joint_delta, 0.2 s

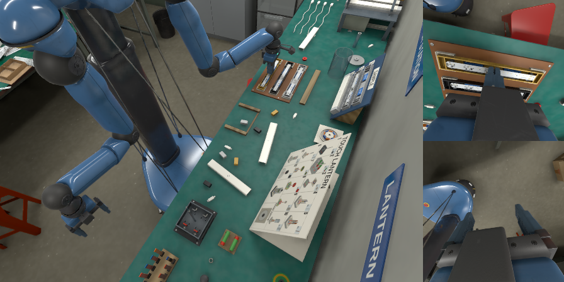R joints 72 -11 127 0 -113 -72, 167 -483 68, 1 -5 -100, 0 -100 5, 94. L joints 58 5 104 0 -109 130, 282 540 34, 0 0 -100, -14 99 0, 2. Torso joints 599. Base. Camera 727 -350 908, -41 37 -83, 78 61 -12

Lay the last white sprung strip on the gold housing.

L500499495500506500498 B500500500
